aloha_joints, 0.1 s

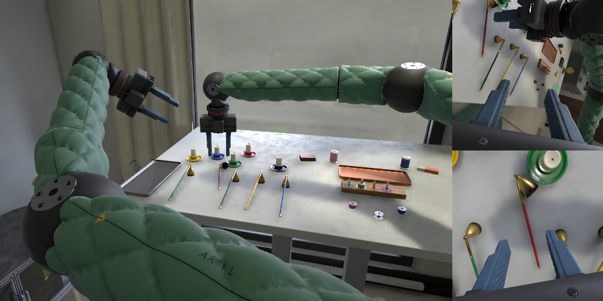R joints 98 13 -102 51 101 -86 72, 1035 -62 84, 0 0 -100, -58 -82 0, 45. L joints 88 23 -65 48 128 -96 1, 1003 115 252, -26 -79 -55, -39 -44 81, 45. Torso joints 462. Camera 236 468 457, 77 -53 -36, -58 -82 -1
[1.528, 0.402, -1.132, 0.832, 2.234, -1.675, 0.015, 0.41, 1.702, 0.235, -1.772, 0.897, 1.771, -1.507, 1.259, 0.41, 0.462]

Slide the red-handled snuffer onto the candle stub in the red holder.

[1.528, 0.402, -1.132, 0.831, 2.233, -1.676, 0.015, 0.41, 1.691, 0.233, -1.772, 0.892, 1.765, -1.500, 1.256, 0.18, 0.462]
